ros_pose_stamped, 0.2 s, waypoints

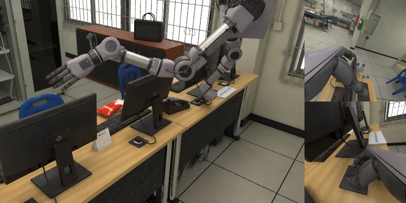R 92 -513 28, 59 -43 -68, -59 -81 0, 29, tips 15 21 124, 22 65 125, 5 65 124, -12 43 56, -28 40 51. L 749 388 509, 78 -22 -59, -28 -96 0, 96, tips 15 12 123, 26 -105 124, 5 -106 125, -16 -106 122, -40 -102 103. Base. Camera 344 1378 894, 4 -90 -43, -100 -7 4
right_pose: {position: {x: 0.0921, y: -0.5134, z: 0.0282}, orientation: {x: 0.872, y: -0.284, z: 0.379, w: 0.125}}
right_gripper: {position: 0.0288}
right_thumb: {thumb_x: 0.0149, thumb_y: 0.0209, thumb_z: 0.1244}
right_index: {index_x: 0.0220, index_y: 0.0646, index_z: 0.1250}
right_middle: {middle_x: 0.0050, middle_y: 0.0648, middle_z: 0.1238}
right_ring: {ring_x: -0.0118, ring_y: 0.0427, ring_z: 0.0558}
right_little: {little_x: -0.0277, little_y: 0.0401, little_z: 0.0505}
left_pose: {position: {x: 0.7494, y: 0.3880, z: 0.5085}, orientation: {x: 0.883, y: -0.127, z: 0.448, w: 0.062}}
left_gripper: {position: 0.0960}
left_thumb: {thumb_x: 0.0150, thumb_y: 0.0120, thumb_z: 0.1231}
left_index: {index_x: 0.0259, index_y: -0.1054, index_z: 0.1244}
left_middle: {middle_x: 0.0050, middle_y: -0.1062, middle_z: 0.1253}
left_ring: {ring_x: -0.0161, ring_y: -0.1064, ring_z: 0.1217}
left_little: {little_x: -0.0397, little_y: -0.1020, little_z: 0.1032}
base: {forward: 0.0000, left: 0.0000, turn_left: 0.000}

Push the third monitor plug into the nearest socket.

right_pose: {position: {x: 0.0928, y: -0.5120, z: 0.0192}, orientation: {x: 0.872, y: -0.289, z: 0.375, w: 0.121}}
right_gripper: {position: 0.0143}
right_thumb: {thumb_x: 0.0226, thumb_y: 0.0794, thumb_z: 0.0921}
right_index: {index_x: 0.0193, index_y: 0.0351, index_z: 0.1116}
right_middle: {middle_x: 0.0050, middle_y: 0.0375, middle_z: 0.1099}
right_ring: {ring_x: -0.0116, ring_y: 0.0427, ring_z: 0.0557}
right_little: {little_x: -0.0273, little_y: 0.0394, little_z: 0.0511}
left_pose: {position: {x: 0.7493, y: 0.3892, z: 0.5096}, orientation: {x: 0.883, y: -0.127, z: 0.448, w: 0.062}}
